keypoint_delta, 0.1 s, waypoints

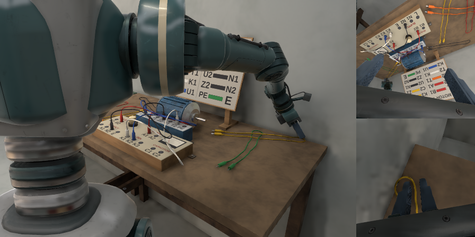R 475 416 887, 56 82 -8, -15 0 -99, 16. L -402 55 866, 43 85 30, -15 -26 95, 110. Base. Camera 456, 0 37 93, 100 0 0

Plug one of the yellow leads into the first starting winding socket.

R499527505501499501500500501 L500501500 B500500500
